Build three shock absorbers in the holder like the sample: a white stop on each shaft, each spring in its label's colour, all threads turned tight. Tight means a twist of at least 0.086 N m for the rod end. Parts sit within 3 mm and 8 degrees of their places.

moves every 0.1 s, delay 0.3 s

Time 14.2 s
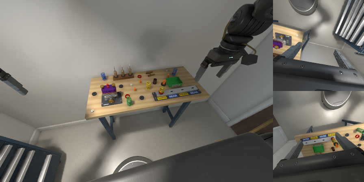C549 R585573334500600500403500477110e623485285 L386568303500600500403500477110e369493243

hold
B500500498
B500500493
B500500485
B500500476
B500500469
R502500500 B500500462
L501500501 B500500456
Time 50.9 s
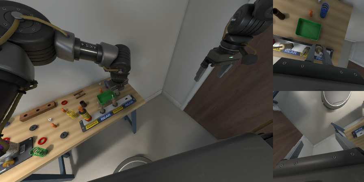C549 R585573334500600500403500477110e622485285 L474616354476592531579500561023e440521310

L504514500
L500506500
hold
hold
hold
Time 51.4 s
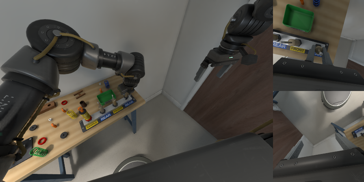C549 R585573334500600500403500477110e622485285 L485623355477592531579500561023e454529311

L500500500
L499502500500500501500
L499503500500501501500
L500504499
L500505499
L500505499
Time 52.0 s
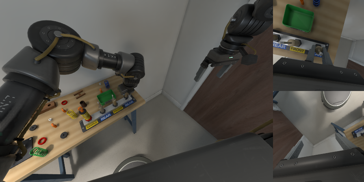C549 R585573334500600500403500477110e623485285 L485624355476592531579500561023e454530311

L500505500
L500505500
L500505500
L500504500
L500504500
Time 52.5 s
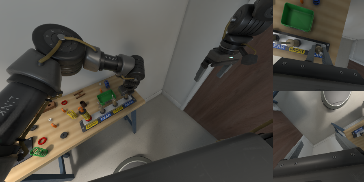C549 R585573334500600500403500477110e623485285 L485627355476592531580500560023e454531311

L500505500
L500504500
hold
hold
hold
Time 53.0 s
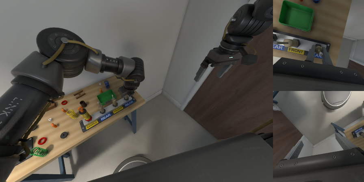C549 R585573334500600500403500477110e623485285 L485629355476592531580500560023e455533312

L499500499500500500512
hold
hold
hold
hold
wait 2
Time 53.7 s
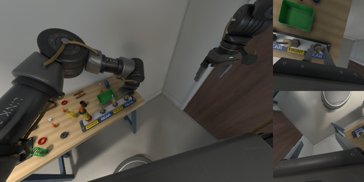C549 R585573334500600500403500477110e623485285 L485629355476592531580500560035e454534312

hold
L500485500500500500519
L500468500
L500449500
L498441498500499500500e496457487
L491444495500496500500e495452483
L481457489500491500500e490459484
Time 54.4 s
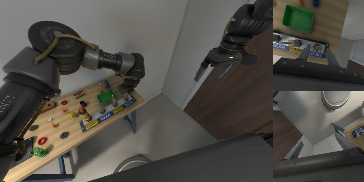C549 R585573334500600500403500477110e622485285 L485622355476592531580500560054e454530311

L465474480500484500500e481465486
L452488472500479500500e473473489
L442496467499475500500e468475489
L439499464499473500500e463482491
L437500462499472500500e457487491
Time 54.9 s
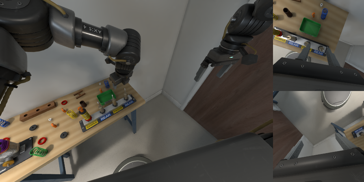C549 R585573334500600500403500477110e622485285 L475601349472592528570500571054e449510304

L438500462500472500500e459486488
L438500463500472500500e459487486
L438500462499472500500e455491485
L440500463499472500500e451497485
L439500463499472500500e448499482
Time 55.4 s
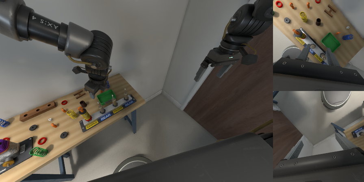C549 R585573334500600500403500477110e623485285 L446600331463592513532499595054e430501299

L439500463499472500500e447500479
L439500462499472500500e447502475
L441500462500472500500e448503471
L442499463500473501500
L442499463500473501500
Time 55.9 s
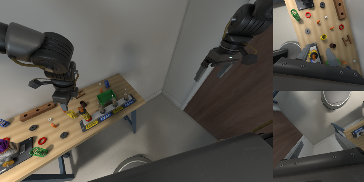C549 R585573334500600500403500477110e623485285 L416600313462592494484500599054e406498290

L442500464499473500500
L445503465499474500500e456511461
L451509469500477500500e464513467
L465522478500484501500
L478537486500490501500
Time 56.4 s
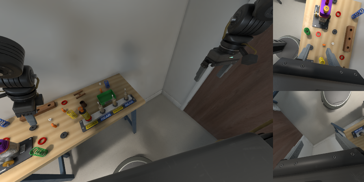C549 R585573334500600500403500477110e623485285 L385600294470592476438500579054e376502269

L491553494
L497561499500498500500
L500559501
L500553500e494543517
L500540500e494537510
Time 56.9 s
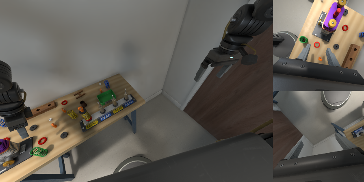C549 R585573334500600500403500477110e623485285 L374616287474592471426500567054e367512266

L500529499e496528506
L501516500e498516503
hold
hold
hold
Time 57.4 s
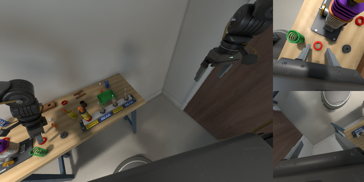C549 R585573334500600500403500477110e623484285 L374638287474592471426500567054e364531274

hold
L497507497500501500500
L495514495
L495517494
L496514495e496514498
L498509496e496511497
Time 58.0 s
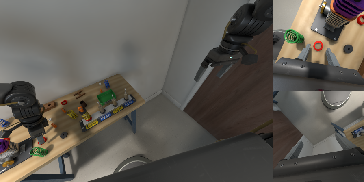C549 R585573334500600500403500477110e622484285 L374640286474592471426500567054e364533274

hold
hold
L500499500500500501460
L500500500500500501460
L500500500500500500460
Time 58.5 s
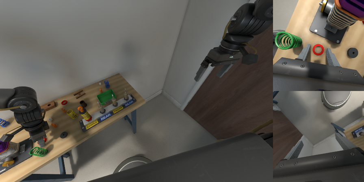C549 R585573334500600500403500477110e623484285 L373644285474592471426500568054e362538273

L500500500500500500462
hold
hold
hold
hold
hold
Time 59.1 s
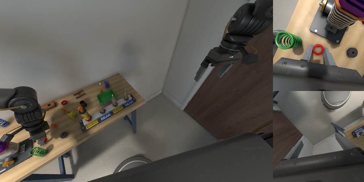C549 R585573334500600500403500477110e622484285 L373644285473592471426499568037e362538273

L500485500
L500467500500500499500
L500448500
L501437499e500457480
L501430500e508447482
L501430501499501500500e513445482
L507439505499503500500e519449489
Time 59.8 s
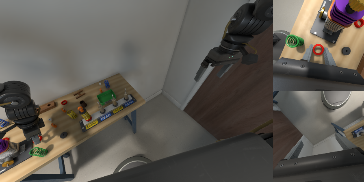C549 R585573334500600500403500477110e623484285 L373630285474592472426500568037e361526267

L515452509499506500500e525455498
L530470518499511500500e533466517
L544484527500516500500
L555494534500520500500
L559499537500522500500
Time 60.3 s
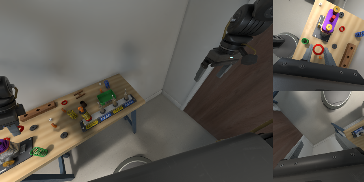C549 R585573334500600500403500477110e623485285 L375604286473592473429500571037e368507262

L561501537500523500500
L561500537500523499500e554494538
L561500537500523499500e556494533
L561500537500523499500e556497529
L561500537501523499500e555500525
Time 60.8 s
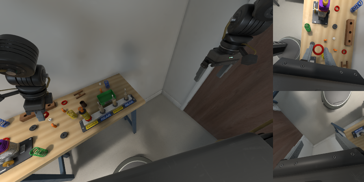C549 R585573334500600500403500477110e622484285 L401599302464592482456500590037e389500280

L561500537501523500500e555501521
L561500537501523500500e556503517
L562500537500523500500e556504514
L561499537500523499500e554505510
L558501536501522499500e551507508
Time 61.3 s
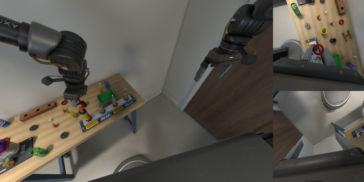C549 R585573334500600500403500477110e622485285 L431599320461592497494501600037e417499295

L550508531501519499500e542514509
L539516524501515500500e531520511
L523523515501509500500
L510524507
L502516502500501499500
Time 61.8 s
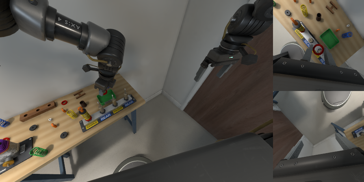C549 R585573334500600500403500477110e622484285 L460600337463592511530501595037e443502300

hold
hold
hold
hold
L499512500501500501500
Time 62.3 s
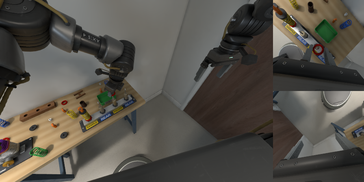C549 R585573334500600500403500477110e623485285 L466609341464592514539500592037e448510304

L498524500
L499532500
L499533501
L500534500e500529511
L500533499e498532511
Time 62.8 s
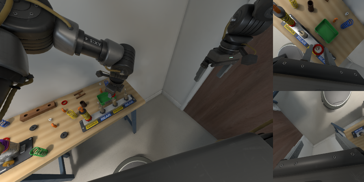C549 R585573334500600500403500477110e623485285 L466613341464592515538500592037e449513306

L500530499
L499526500
L500521500
L500515500500500500512
L500508500
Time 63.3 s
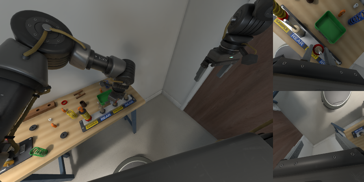C549 R585573334500600500403500477110e622484285 L466629341464592515538500592037e449526311

hold
hold
hold
hold
L500485500500500500505
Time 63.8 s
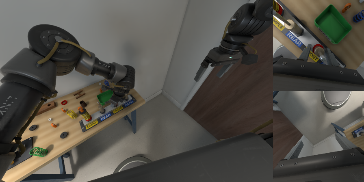C549 R585573334500600500403500477110e622484285 L466635342464592515538500592049e449532312

L500469500
L499450500
L498443499
L491448500e489460486
L481464501
L464486503
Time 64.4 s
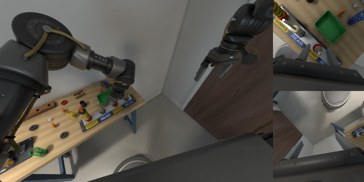C549 R585573334500600500403500477110e622484285 L466625342464592515539500592054e448524310

L450504505
L440515505
L435519505e451507498
L434520504
L434520504
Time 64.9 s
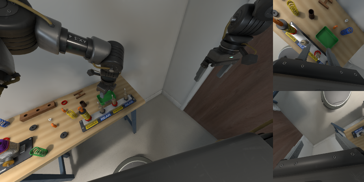C549 R585573334500600500403500477110e622485285 L453611343464592515539500592054e435512306

L435520505e446520493
L435520505e445524490
L433520505e443528486
L433520504e448529484
L435519504e453529482
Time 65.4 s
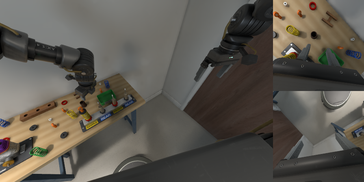C549 R585573334500600500403500477110e622485285 L422620345464592515539500592054e411518304

L437519504e457530481
L444518504e464528482
L451517504e472527485
L464517503e480525489
L477517501
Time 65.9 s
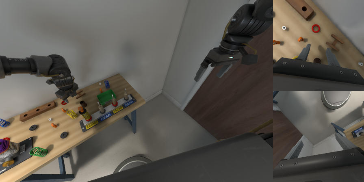C549 R585573334500600500403500477110e623485285 L390630347464592515538500592054e386532296

L490511500
hold
hold
hold
L500500500500499500500
